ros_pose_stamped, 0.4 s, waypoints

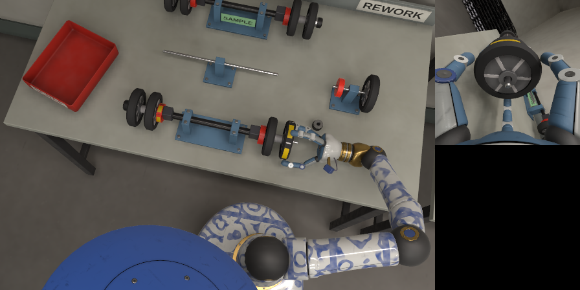R 421 -32 84, 2 100 1, 87 -2 49, 123, tips 0 -69 147, 60 34 147, -61 35 147. Base. Camera -12 115 1293, 30 5 -95, 19 -98 0
pose: {position: {x: 0.4213, y: -0.0321, z: 0.0836}, orientation: {x: -0.362, y: -0.605, z: -0.617, w: 0.349}}
gripper: {position: 0.1233}
thumb: {thumb_x: 0.0000, thumb_y: -0.0694, thumb_z: 0.1468}
index: {index_x: 0.0602, index_y: 0.0345, index_z: 0.1466}
middle: {middle_x: -0.0608, middle_y: 0.0349, middle_z: 0.1471}
base: {forward: 0.0000, left: 0.0000, turn_left: 0.000}

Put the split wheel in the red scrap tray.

pose: {position: {x: 0.4209, y: -0.0284, z: 0.0833}, orientation: {x: -0.362, y: -0.605, z: -0.617, w: 0.349}}
gripper: {position: 0.1134}
thumb: {thumb_x: 0.0000, thumb_y: -0.0654, thumb_z: 0.1469}
index: {index_x: 0.0553, index_y: 0.0322, index_z: 0.1470}
middle: {middle_x: -0.0580, middle_y: 0.0332, middle_z: 0.1471}
